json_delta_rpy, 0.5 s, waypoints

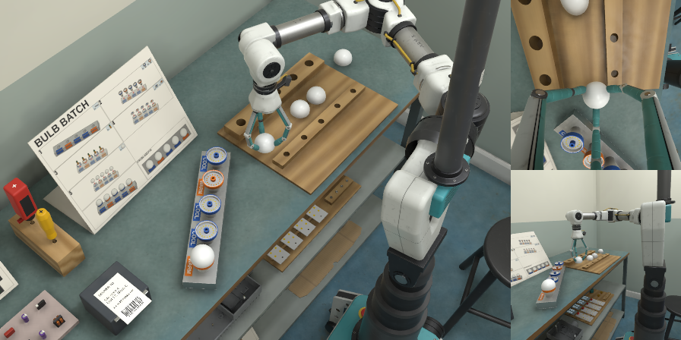R 503 -101 78, -1 0 -100, -77 64 0, 46, tips 0 -28 198, 25 15 199, -26 16 199. Base. Camera -160 900 1488, 35 -50 -79, -82 -57 0

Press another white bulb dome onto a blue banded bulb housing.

{"arm": {"position": {"x": -27.0, "y": 197.9, "z": 37.9}, "rotation": {"roll": 0.6, "pitch": -0.3, "yaw": 2.2}, "grip": 0.18, "thumb": {"thumb_x": 0.0, "thumb_y": 25.0, "thumb_z": -7.4}, "index": {"index_x": -35.1, "index_y": -20.8, "index_z": -14.0}, "middle": {"middle_x": 34.8, "middle_y": -20.0, "middle_z": -13.9}}, "base": {"forward": 0.1, "left": -0.1, "turn_left": 0.0}}
